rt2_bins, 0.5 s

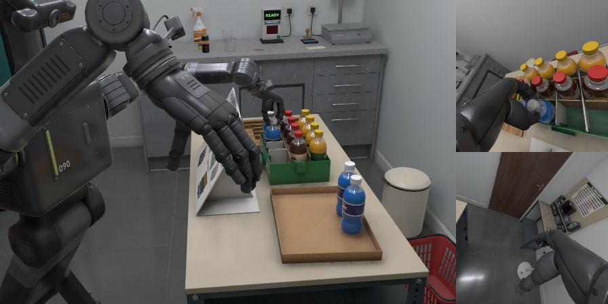R 551 -248 459, 0 0 -100, 100 0 0, 96, tips 15 -12 123, 21 106 124, 4 106 125, -13 107 122, -28 104 102. L 354 660 165, 1 2 -100, -52 -85 -2, 23, tips 15 -28 124, 24 -67 126, 6 -65 125, -10 -43 56, -22 -41 51. Base. Camera 782 -719 731, -36 83 -43, 92 38 -4

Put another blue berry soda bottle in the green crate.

0 128 128 128 128 128 128 0 128 128 128 128 128 128 128 128 128 128 128 128 128 128 128 133 124 155 128 128 126 150 128 135 128 128 123 128 128 122 128 128 130 133 128 129 132 128 128 128
